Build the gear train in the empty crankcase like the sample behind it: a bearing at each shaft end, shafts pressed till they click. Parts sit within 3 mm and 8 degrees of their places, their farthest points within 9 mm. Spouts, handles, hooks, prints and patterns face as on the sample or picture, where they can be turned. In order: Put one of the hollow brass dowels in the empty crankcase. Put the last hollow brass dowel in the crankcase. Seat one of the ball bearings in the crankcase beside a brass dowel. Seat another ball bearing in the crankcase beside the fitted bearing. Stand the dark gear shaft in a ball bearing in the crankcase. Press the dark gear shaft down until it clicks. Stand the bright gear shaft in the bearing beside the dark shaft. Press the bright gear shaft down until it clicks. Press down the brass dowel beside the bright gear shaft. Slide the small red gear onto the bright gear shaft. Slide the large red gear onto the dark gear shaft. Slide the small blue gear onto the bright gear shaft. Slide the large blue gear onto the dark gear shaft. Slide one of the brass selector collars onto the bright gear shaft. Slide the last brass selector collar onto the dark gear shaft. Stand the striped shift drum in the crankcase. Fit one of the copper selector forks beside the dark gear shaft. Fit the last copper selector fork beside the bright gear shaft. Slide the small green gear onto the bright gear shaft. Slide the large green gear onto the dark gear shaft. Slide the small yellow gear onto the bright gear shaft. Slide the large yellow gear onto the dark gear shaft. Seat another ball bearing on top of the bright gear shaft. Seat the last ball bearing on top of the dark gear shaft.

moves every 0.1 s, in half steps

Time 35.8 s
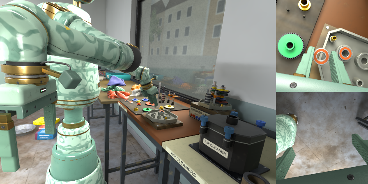C512 R448542319499600500503500400110e489495379 L529563474541587527552501415030e480510529

L565484416500518498500
L563488418498516498500
L557502426498514498500
L548516438498512498500
L528526464498508498500
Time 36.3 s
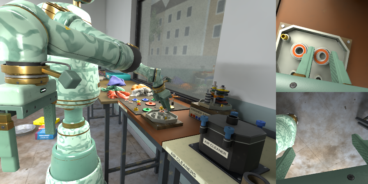C512 R448542319499600500503500400110e489495379 L543563456544587522542501409030e483503506

L510528488
L502518502
L500506504
hold
hold
L498504500
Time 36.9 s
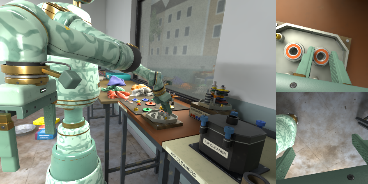C512 R448542319499600500503500400110e489495378 L545567454545587520541500409030e482503503

L498508500
L498510500
L498510500
L498508500
L498508500
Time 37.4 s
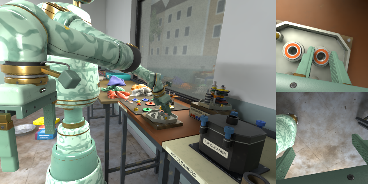C512 R448542319499600500503500400110e489495378 L544569454545587520541500409030e481504502

hold
hold
L498504500
L498500500500500502510
L498500502500500500507
L500500502500500500500
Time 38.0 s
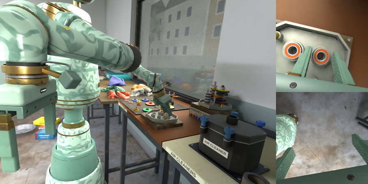C512 R448542319499600500503500400110e489495378 L544569454545587520541500409037e481504502

hold
L500496500
L502490500
L504484502
L502488502
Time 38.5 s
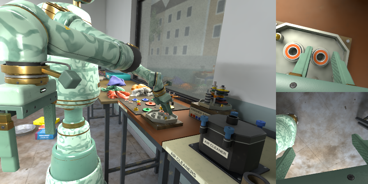C512 R448542319499600500503500400110e489495378 L545568454545587520541500409037e482503503

hold
hold
L500498500500500500481
hold
hold
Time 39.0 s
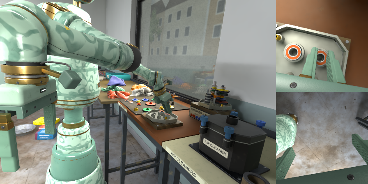C512 R448542319499600500503500400110e489495378 L545567454545587520541500409018e482503503

hold
L498500500
L498508500
L500516502
L500520502
L500524502
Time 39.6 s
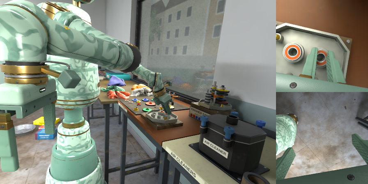C512 R447542319499600500503500400110e489495379 L545569454545587520541500409018e481504502

L500530500
L500534502
L500536502
hold
hold
hold
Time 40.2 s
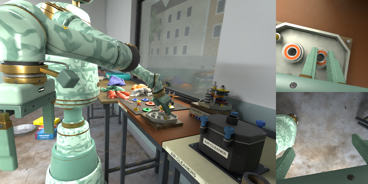C512 R447542319499600500503500400110e489496379 L545569454547586521541500409018e481504501

L500522502
L500504502
L500470504
L500434508e522478532
L500412526
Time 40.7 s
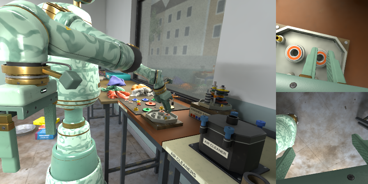C512 R448542319499600500503500400110e489495378 L545563455545587520541500409018e484502505

L504416550
L509438576
L511460594
L509476604
L509482606
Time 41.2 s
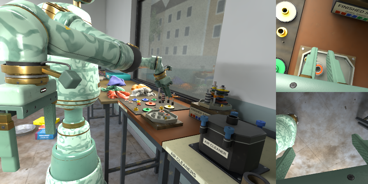C512 R448542319499600500503500400110e489495378 L547548475545587520541500409018e487499528

L511486606
L511488606
L511488606
L511486606500500500509
L511486604
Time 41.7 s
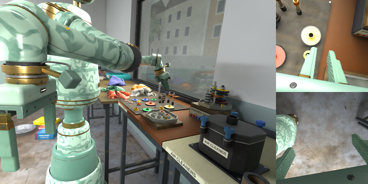C512 R448542319499600500503500400110e489495378 L551544504545587520540500409027e483497551

L511486604
L511486604
L511486604
L511486604
L511486604
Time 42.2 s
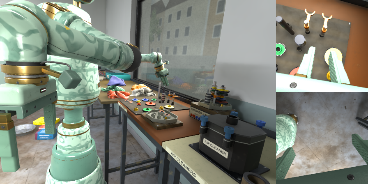C512 R448542319499600500503500400110e489495378 L554541532545587520541500409027e474493569

L511488604
L511490602
L509502594
L507516580
L504526546
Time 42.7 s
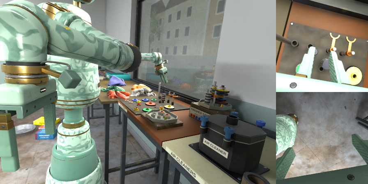C512 R448542319499600500503500400110e489495378 L557541558545587520541500409027e467490578

L500528514
L500518500
L500506498
hold
hold
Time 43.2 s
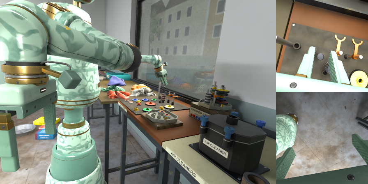C512 R448542319499600500503500400110e489495378 L558545560545587520541500409027e466492578

L498506500
L498514500
L500528500
L500540500
L500544500
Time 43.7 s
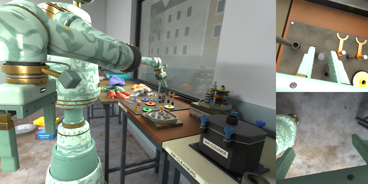C512 R448542319499600500503500400110e489495378 L557551560545587520541500409027e466494577

L500542500
L498534500
L498522500
L498512500
L500506500
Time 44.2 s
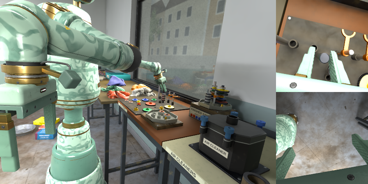C512 R448542319499600500503500400110e489495378 L557559560545587520541500409027e466497575

hold
hold
L500498500500500500473
hold
hold
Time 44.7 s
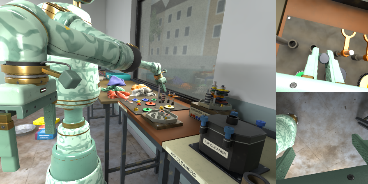C512 R448542319499600500503500400110e489495378 L557559560545587520541500409014e466497575

hold
L498496500
L498484500
L500466500
L500438500
L498414498
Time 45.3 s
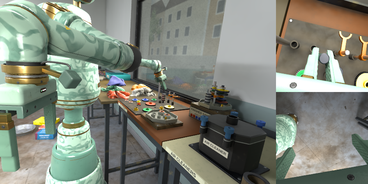C512 R448542319499600500503500400110e489495378 L557554560545587520541500409014e466495576

L496400488
L494400472e512458508
L492422442e522468492
L491450414e530484476
L489478396
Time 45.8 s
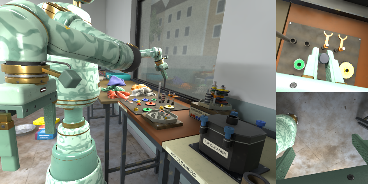C512 R448542319499600500503500400110e489495379 L556532551545587520541500409014e470487576

L487496390
L487506390
L487506392
L487504390
L487504390
